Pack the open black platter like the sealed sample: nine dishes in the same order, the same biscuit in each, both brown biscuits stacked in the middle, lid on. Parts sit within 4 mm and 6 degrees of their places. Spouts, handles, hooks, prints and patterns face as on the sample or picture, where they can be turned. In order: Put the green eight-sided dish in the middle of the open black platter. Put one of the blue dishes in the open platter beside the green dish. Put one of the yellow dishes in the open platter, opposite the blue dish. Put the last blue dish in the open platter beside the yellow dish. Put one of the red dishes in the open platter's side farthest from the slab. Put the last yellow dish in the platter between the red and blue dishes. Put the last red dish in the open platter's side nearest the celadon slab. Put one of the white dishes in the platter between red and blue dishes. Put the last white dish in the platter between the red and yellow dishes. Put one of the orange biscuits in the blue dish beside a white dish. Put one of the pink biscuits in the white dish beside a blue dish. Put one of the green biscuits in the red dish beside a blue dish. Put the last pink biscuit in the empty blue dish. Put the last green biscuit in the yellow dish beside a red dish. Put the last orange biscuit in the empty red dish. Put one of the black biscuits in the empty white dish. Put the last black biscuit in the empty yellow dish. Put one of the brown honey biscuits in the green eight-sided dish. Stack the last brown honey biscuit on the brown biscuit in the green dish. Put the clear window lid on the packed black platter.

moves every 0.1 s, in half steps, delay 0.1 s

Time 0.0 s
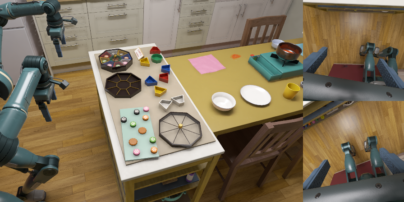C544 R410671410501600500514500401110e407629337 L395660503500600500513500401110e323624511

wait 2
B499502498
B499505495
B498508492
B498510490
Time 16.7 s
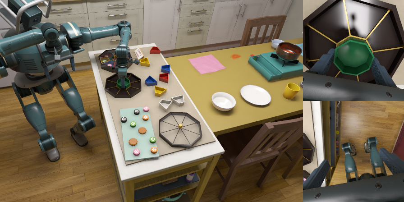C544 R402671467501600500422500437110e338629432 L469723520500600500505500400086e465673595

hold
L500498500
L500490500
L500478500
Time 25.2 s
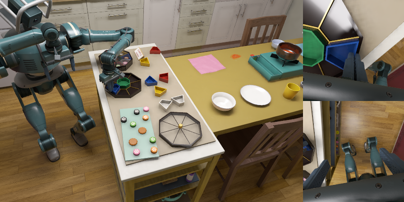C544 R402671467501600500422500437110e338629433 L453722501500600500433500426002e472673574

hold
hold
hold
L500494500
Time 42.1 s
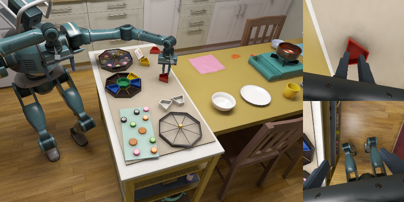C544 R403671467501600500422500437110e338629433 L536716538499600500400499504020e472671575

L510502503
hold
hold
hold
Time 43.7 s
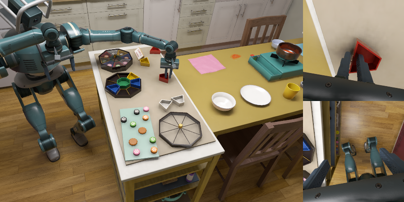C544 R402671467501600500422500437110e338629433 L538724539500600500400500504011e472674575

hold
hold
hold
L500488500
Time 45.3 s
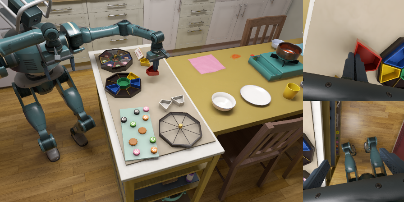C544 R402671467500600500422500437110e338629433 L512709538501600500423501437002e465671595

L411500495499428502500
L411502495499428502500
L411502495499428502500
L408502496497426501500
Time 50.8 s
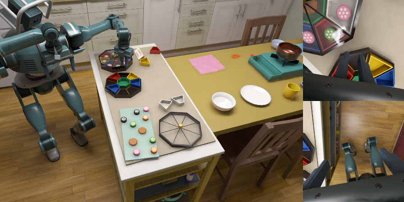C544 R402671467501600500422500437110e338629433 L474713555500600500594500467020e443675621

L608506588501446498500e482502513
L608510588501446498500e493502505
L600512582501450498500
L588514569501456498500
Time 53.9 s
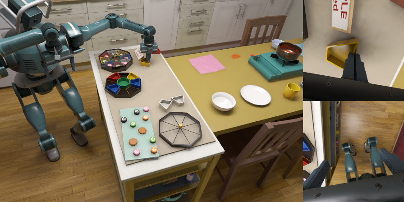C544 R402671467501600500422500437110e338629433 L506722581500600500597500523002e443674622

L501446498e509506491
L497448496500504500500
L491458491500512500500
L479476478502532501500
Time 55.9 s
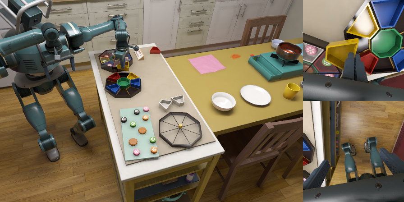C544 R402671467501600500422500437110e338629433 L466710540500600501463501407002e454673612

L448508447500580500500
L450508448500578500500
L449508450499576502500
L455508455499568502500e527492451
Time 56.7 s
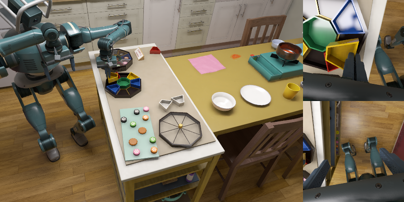C544 R402671467501600500422500437110e338629432 L446713520500600501401501488002e468670589

L494502495499510502500
L498500499
hold
hold
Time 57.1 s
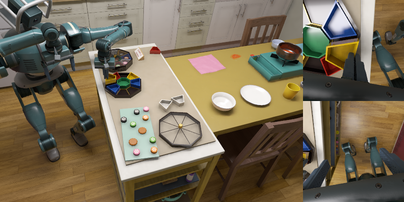C544 R402671467501600500422500437110e338629432 L444714518500600500400500495002e468670589

L502504501499500497500
L504510502
L504516502
L502520501
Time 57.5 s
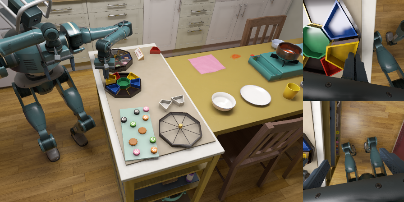C544 R402671467501600500422500437110e338629432 L445715519501600500400501495002e468671589

L500520500
L500518500
L498516499
L496516498
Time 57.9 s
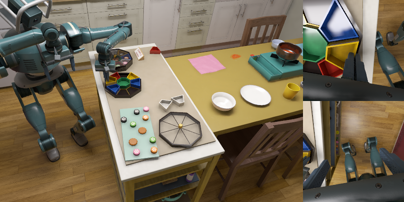C544 R402671467501600500422500437110e338629432 L445719519501600500400501495002e468672590

L498514499
L500512500
L502508501
L502506501
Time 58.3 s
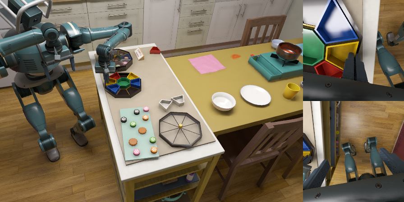C544 R402671467501600500422500437110e338629432 L445722518501600500400501495002e468673590

hold
hold
L500502500500500500518
hold
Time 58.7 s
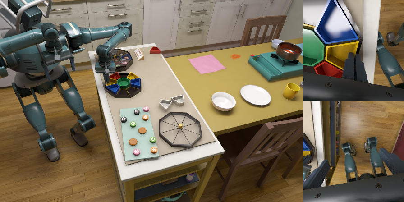C544 R402671467501600500422500437110e338629432 L445723519501600500400501495002e468673590

hold
hold
L500498500
L500488500
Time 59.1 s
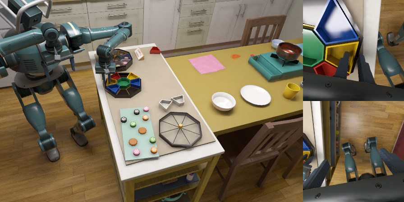C544 R402671467501600500422500437110e338629432 L445723519501600500400501495020e468673590

L500478500
L500466500
L500462500
L504466504500498500500
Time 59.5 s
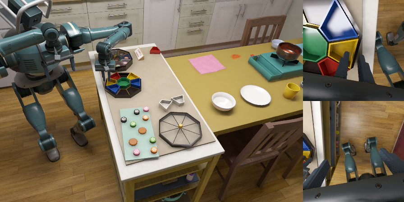C544 R402671467501600500422500437110e338629432 L445716519501600500400501495020e468671589

L512478515500492500500
L532488539500482500500
L551496564500470500500
L565500584500460500500
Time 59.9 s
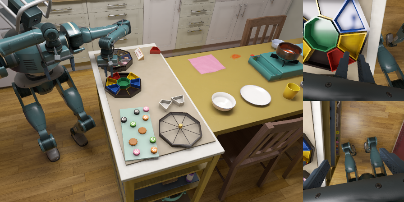C544 R402671467501600500422500437110e338629432 L451713526501600500402501482020e463672600

L575500596500456500500
L578500598500454500500e431514584
Re500504500 L579500600502452501500e433518567
L578500599502454501500e440516553
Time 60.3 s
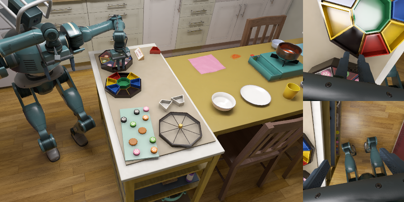C544 R402671467501600500422500437110e338629433 L466713545500600499412500453020e451673615

L579500600501454498500
L578502599501454498500
L578502598503452499500
L580504599503452499500e479502514
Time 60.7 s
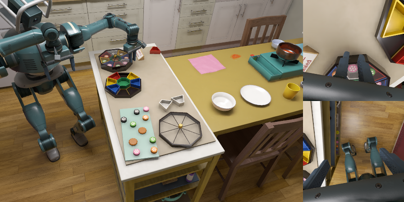C544 R402671467501600500422500437110e338629432 L484713569500600500437500423020e437675625

L580506599501454498500e490502506
L579508600501452498500e500500500
L578510598501452498500e510498494
L579510596501454498500e520500488
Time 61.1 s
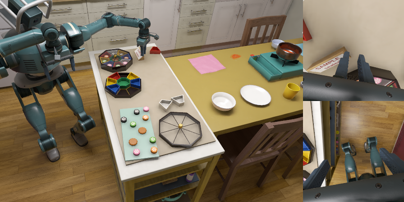C544 R402671467501600500422500437110e338629432 L499714588500600499464499407020e436676626

L578510595503456499500
L567510581503462499500
L556506566501468498500
L542504546501476498500
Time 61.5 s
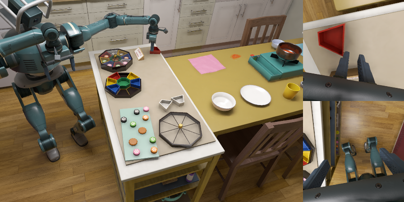C544 R402671467501600500422500437110e338629432 L515717610499600499497499400020e443674622

L524502523503486499500
L513500506
L506500501501500498500
hold
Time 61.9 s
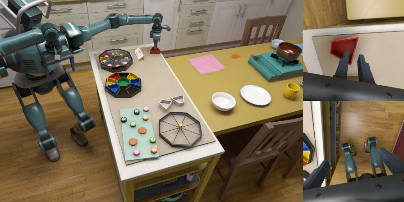C544 R402671467501600500422500437110e338629432 L519717613500600500503500400020e445674620

hold
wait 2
L499508497
L499518497
L500526500
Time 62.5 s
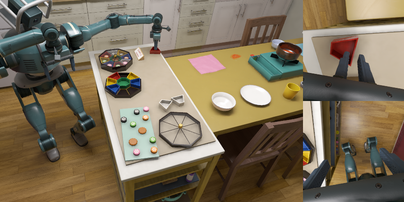C544 R402671467501600500422500437110e338629432 L519718613500600500503500400020e445674620

L500526500
L500522500
L500516500
hold
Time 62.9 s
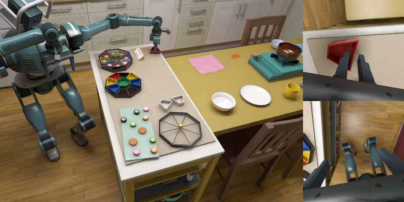C544 R402671467501600500422500437110e338629432 L519723613500600500503500400020e444674621

L498502499
L498500499500498500480
L500500500
hold
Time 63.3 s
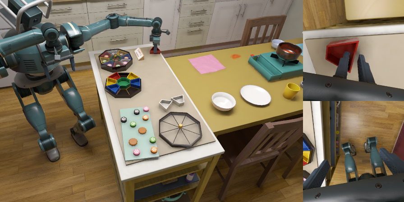C544 R402671467501600500422500437110e338629432 L518724613500600500504500400013e444674621

hold
hold
hold
L500488500
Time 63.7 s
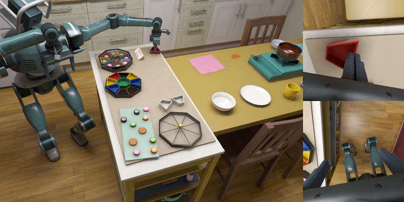C544 R402671467501600500422500437110e338629432 L518724613500600500504500400002e444674621

L500472500
L500456500
L499448497
L497448492
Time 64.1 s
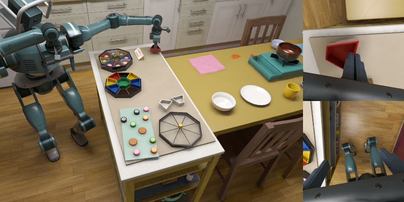C544 R402671467501600500422500437110e338629432 L518718613500600500504500400002e444674620

L492456480
L481472453
L469490424e491508509
L460498402498500499500e492510507
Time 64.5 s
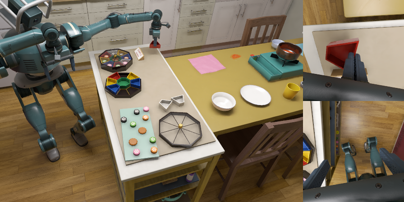C544 R402671467501600500422500437110e338629432 L516709607500600500504500400002e445673620

Re500502500 L454500387e497506501
L451500379e505500494
L448502376e514498485
L449502378e522498478
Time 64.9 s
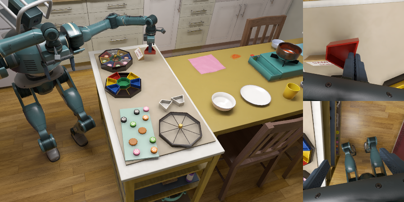C544 R402671467501600500422500437110e338630433 L507709584501600500504500400002e444674621

L450500376e533498470
L450500376
L450502376
L451504379
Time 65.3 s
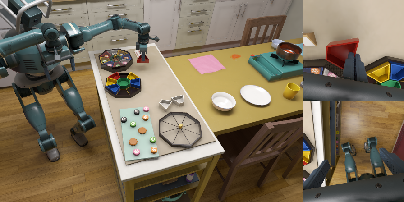C544 R402671467501600500422500437110e338629432 L496709558501600501504501400002e451674615

L450504376
L449506378
L450508381
L451508384497498501500e543490414
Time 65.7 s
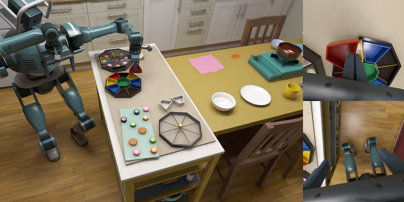C544 R402671467501600500422500437110e338629432 L484710528501600501504501400002e465672596

L452510386e537490409
L457510398e531492408
L464508412500500500500e523498420
L472506432e514498436
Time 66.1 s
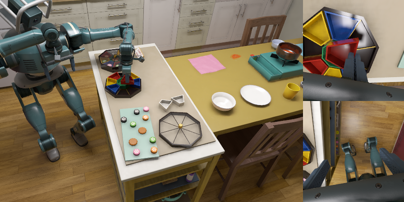C544 R402671467500600500422500437110e338629432 L474712505501600500505500400002e472671577

L479506449e508496453
L488504470
L495500484
hold
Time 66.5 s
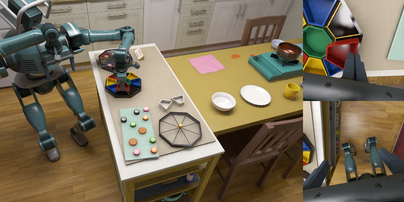C544 R402671467500600500422500437110e338630432 L470713496501600500505500400002e473670570

L500500500
hold
hold
L500504500
L502510501
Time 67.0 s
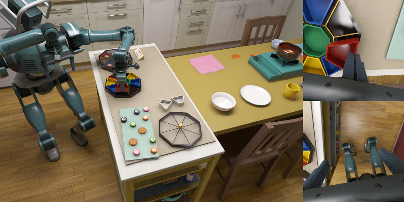C544 R402671467501600500422500437110e338630432 L470713495501600500505500400002e473670569

L502516501
L499518502
L499520502
L500518500
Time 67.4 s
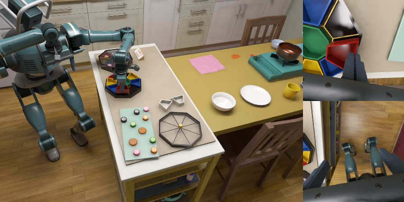C544 R402671467501600500422500437110e338630432 L470717495501600500505500400002e473671570

L501518498
L500516496
L499514497
L500512500
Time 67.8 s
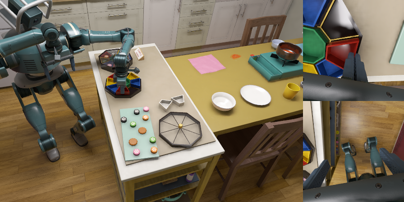C544 R402671467501600500422500437110e338630432 L470721495501600500505500400002e473673570

L501510503
L501508503
hold
hold
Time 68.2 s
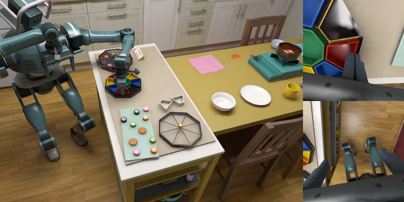C544 R402671467501600500422500437110e338630432 L471722495500600500505500400002e473673570

L500502500500500500518
hold
hold
hold
L500496500
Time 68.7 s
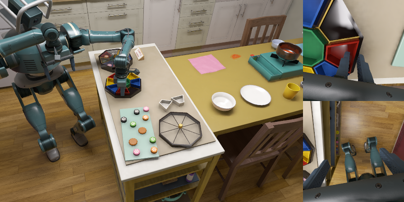C544 R402671467501600500422500437110e338630432 L471722495500600500505500400020e473673570

L500486500
L500474500
L498460499
L499450497
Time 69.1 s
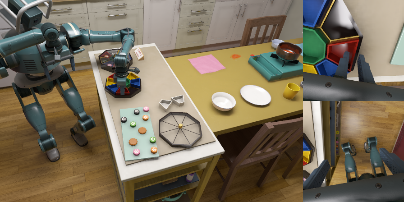C544 R402671467501600500422500437110e338630432 L471720495501600500505500400020e473672570

L501452498
L500460500
L500478500
L500492500
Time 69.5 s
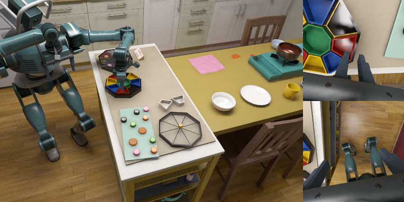C544 R402671467501600500422500437110e338630432 L470709495501600500505500400020e473669569

hold
hold
hold
B501499501
B503497502
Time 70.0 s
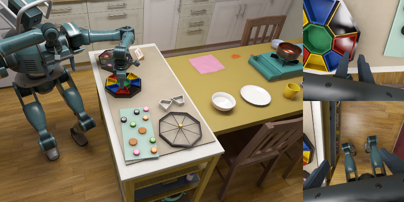C544 R403671467501600500422500437110e338630432 L470709495501600500505500400020e473669569

B506495504
B510492506
B514489509
B517487512
